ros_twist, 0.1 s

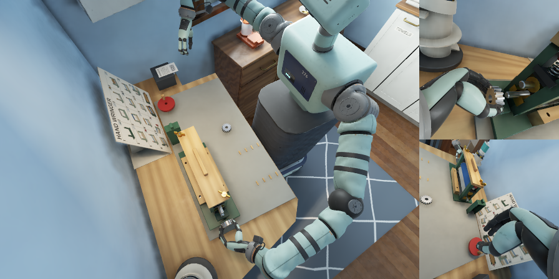R 453 -305 315, 0 -1 -100, 76 65 0, 23, tips 13 22 104, 17 58 105, 3 57 105. L 602 360 72, -14 -88 -45, -95 0 31, 34, tips 13 -17 104, 17 -63 105, 3 -63 106. Base. Camera 642 394 875, -14 -43 -89, -91 42 -6

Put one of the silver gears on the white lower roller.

right_twist: {linear: {x: -0.005, y: -0.002, z: 0.002}, angular: {x: 0.00, y: 0.00, z: 0.00}}
right_gripper: {position: 0.023}
right_thumb: {thumb_x: 0.000, thumb_y: 0.000, thumb_z: 0.000}
right_index: {index_x: 0.000, index_y: 0.000, index_z: 0.000}
right_middle: {middle_x: 0.000, middle_y: 0.000, middle_z: 0.000}
left_twist: {linear: {x: 0.000, y: -0.011, z: 0.005}, angular: {x: 0.00, y: 0.00, z: 0.00}}
left_gripper: {position: 0.019}
left_thumb: {thumb_x: 0.000, thumb_y: 0.000, thumb_z: 0.000}
left_index: {index_x: 0.000, index_y: 0.000, index_z: 0.000}
left_middle: {middle_x: 0.000, middle_y: 0.000, middle_z: 0.000}
cmd_vel: {linear: {x: 0.000, y: 0.000}, angular: {z: 0.00}}
